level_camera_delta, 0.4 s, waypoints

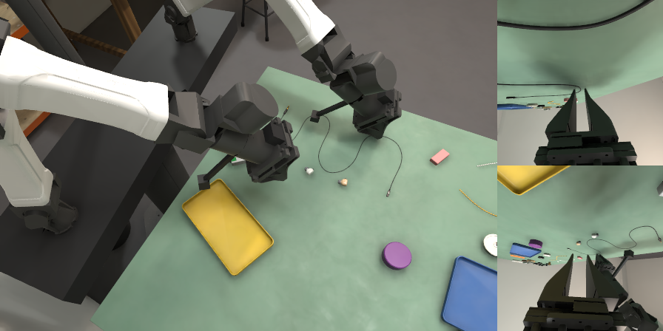R 13 565 304, 69 72 9, -15 3 99, 24. L 253 652 447, 71 68 -17, 23 0 97, 16. Camera 665, -8 87 49, 100 9 0

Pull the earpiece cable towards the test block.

R507504488501516496497 L500500500500499500500
